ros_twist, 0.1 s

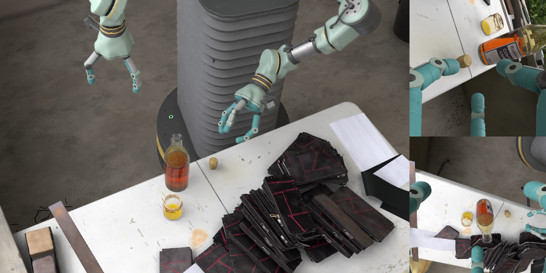R 408 -463 338, 0 0 -100, 0 100 0, 116, tips 0 -66 146, 57 33 147, -57 33 147. L 483 -174 96, 54 -72 -43, 24 -36 90, 50, tips 0 33 146, 29 -16 147, -28 -16 147. Camera 1498 -612 1491, -58 21 -79, 30 95 3

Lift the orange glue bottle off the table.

right_twist: {linear: {x: 0.000, y: 0.000, z: 0.000}, angular: {x: 0.00, y: 0.00, z: 0.00}}
right_gripper: {position: 0.116}
right_thumb: {thumb_x: 0.000, thumb_y: 0.000, thumb_z: 0.000}
right_index: {index_x: 0.000, index_y: 0.000, index_z: 0.000}
right_middle: {middle_x: 0.000, middle_y: 0.000, middle_z: 0.000}
left_twist: {linear: {x: -0.010, y: -0.041, z: -0.095}, angular: {x: -0.34, y: -0.26, z: 0.40}}
left_gripper: {position: 0.050}
left_thumb: {thumb_x: 0.000, thumb_y: 0.000, thumb_z: 0.000}
left_index: {index_x: 0.000, index_y: 0.000, index_z: 0.000}
left_middle: {middle_x: 0.000, middle_y: 0.000, middle_z: 0.000}
